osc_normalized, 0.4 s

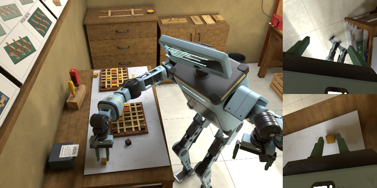R 720 -64 55, 20 28 -94, 82 -57 0, 37. L 299 440 249, 0 -1 -100, 47 -88 1, 110. Base. Camera 956 653 1057, -44 -64 -63, -81 58 -3

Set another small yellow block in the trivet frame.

[0.001, 0.000, -0.033, 0.000, 0.000, 0.000, 0.32, 0.000, 0.000, 0.000, 0.000, 0.000, 0.000, -1.00, 0.000, 0.000, 0.000]
